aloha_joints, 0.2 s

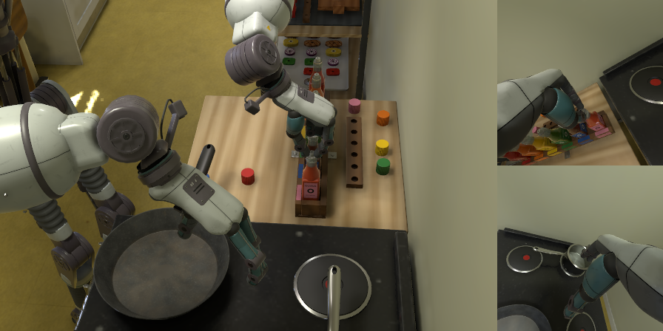R joints 100 49 -84 94 -116 71 -132, 802 -245 323, 0 0 -100, 100 0 0, 119, tips 21 -14 152, 30 130 154, 6 130 155. L joints 109 37 -112 102 55 -78 104, 747 151 186, 2 0 -100, -86 -51 -1, 0, tips 21 -45 153, 24 -71 154, 9 -55 80. Torso joints 555. Base. Camera 1191 -673 1084, -42 56 -71, 83 55 -5
[1.900, 0.642, -1.958, 1.781, 0.964, -1.360, 1.823, 0.00, 0.021, -0.045, 0.153, 0.024, -0.071, 0.154, 0.009, -0.055, 0.080, 1.748, 0.860, -1.460, 1.645, -2.026, 1.233, -2.301, 1.00, 0.021, -0.014, 0.152, 0.030, 0.130, 0.154, 0.006, 0.130, 0.155, 0.555, 0.000, 0.000, 0.000]

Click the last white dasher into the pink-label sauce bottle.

[1.906, 0.644, -1.957, 1.784, 0.973, -1.365, 1.815, 0.00, 0.023, -0.058, 0.149, 0.026, -0.060, 0.151, 0.009, -0.055, 0.079, 1.756, 0.859, -1.456, 1.646, -2.026, 1.238, -2.302, 1.00, 0.021, -0.014, 0.152, 0.030, 0.130, 0.154, 0.006, 0.130, 0.155, 0.554, 0.000, 0.000, 0.000]
